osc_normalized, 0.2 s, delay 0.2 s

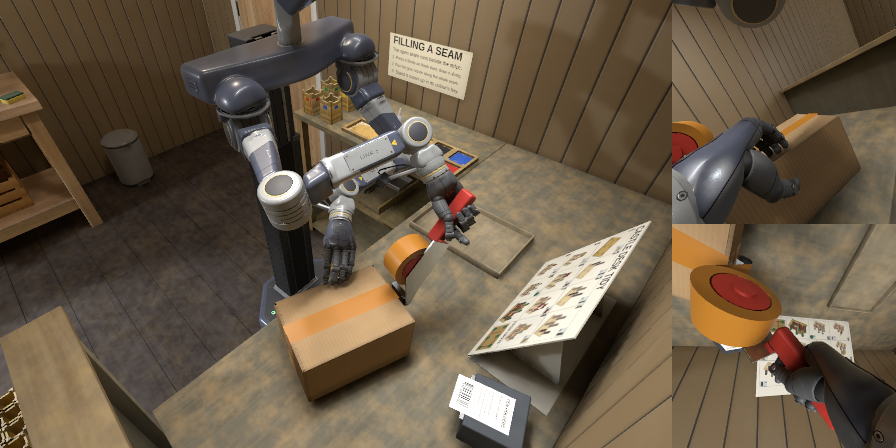R 645 -108 317, 89 -42 -15, 5 42 -90, 0, tips 43 71 89, 22 56 124, 6 28 79, -9 27 77, -20 28 75. L 395 -271 144, 24 -54 -80, -62 55 -56, 47, tips 15 -15 125, 21 -78 125, 4 -77 125, -13 -79 121, -27 -81 109. Base. Camera 833 -681 862, -52 53 -67, 74 68 -3

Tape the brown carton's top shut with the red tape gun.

[0.054, 0.095, 0.133, 0.071, -0.012, -0.044, 1.00, 0.000, 0.000, 0.000, 0.000, 0.000, 0.000, 0.000, 0.000, 0.000, 0.000, 0.000, 0.000, 0.000, 0.000, 0.000, 0.019, 0.050, 0.070, 0.000, 0.000, 0.000, 0.05, 0.000, 0.000, 0.000, 0.000, 0.000, 0.000, 0.004, -0.007, -0.004, 0.000, 0.000, 0.000, 0.000, 0.000, 0.000, 0.000, -0.001, -0.001]
